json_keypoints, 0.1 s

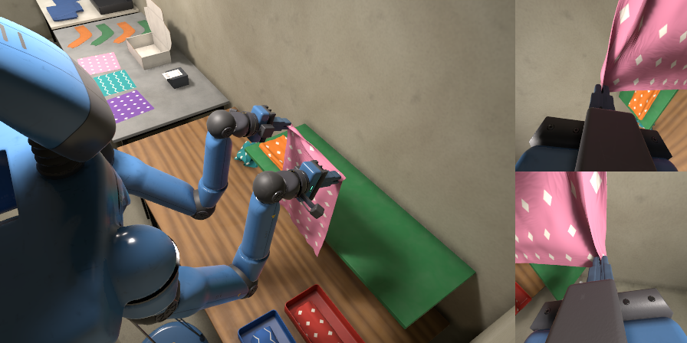R 608 -128 652, 93 0 -36, 36 0 93, 3. L 605 100 678, 93 0 -36, -36 0 -93, 2. Base. Camera 79 -577 1348, 38 59 -72, 85 -52 2
{"right": {"points": [496.0, -127.9, 695.3, 604.1, -127.9, 641.8, 612.2, -127.9, 663.0]}, "left": {"points": [493.4, 99.6, 721.3, 601.4, 100.0, 667.8, 609.3, 100.0, 688.2]}, "base": [0.0, 0.0, 0.000]}

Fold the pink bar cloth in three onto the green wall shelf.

{"right": {"points": [520.0, -127.9, 722.3, 629.5, -127.9, 671.6, 637.4, -127.9, 694.8]}, "left": {"points": [517.0, 99.6, 747.1, 627.2, 100.0, 698.6, 633.8, 100.1, 717.9]}, "base": [-0.1, 0.2, 0.000]}
